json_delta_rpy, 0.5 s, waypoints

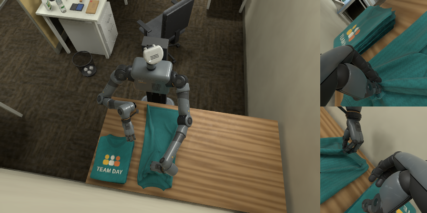R 499 -65 211, 15 6 -99, 92 37 17, 36, tips 17 20 123, 26 73 125, 6 73 125, -15 73 121. L 666 135 75, -1 -4 -100, 5 100 -4, 0, tips 16 -38 124, 24 -53 126, 6 -54 125, -13 -47 121. Base. Camera 837 198 1557, -41 -7 -91, -17 99 0

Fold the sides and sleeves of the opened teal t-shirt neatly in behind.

{"right": {"position": {"x": 0.0, "y": 0.1, "z": 0.0}, "thumb": {"thumb_x": -0.1, "thumb_y": 0.1, "thumb_z": 0.0}, "index": {"index_x": 0.1, "index_y": 0.4, "index_z": -0.7}, "middle": {"middle_x": 0.0, "middle_y": -0.1, "middle_z": 0.0}, "ring": {"ring_x": 0.0, "ring_y": 0.1, "ring_z": 0.0}}, "left": {"position": {"x": -2.2, "y": -8.3, "z": -27.8}, "rotation": {"roll": -5.2, "pitch": 0.4, "yaw": -4.6}, "thumb": {"thumb_x": 6.1, "thumb_y": -35.8, "thumb_z": -18.5}, "index": {"index_x": -1.9, "index_y": 23.3, "index_z": -10.8}, "middle": {"middle_x": 0.0, "middle_y": 11.6, "middle_z": -5.9}, "ring": {"ring_x": -0.1, "ring_y": -0.7, "ring_z": 0.0}}}
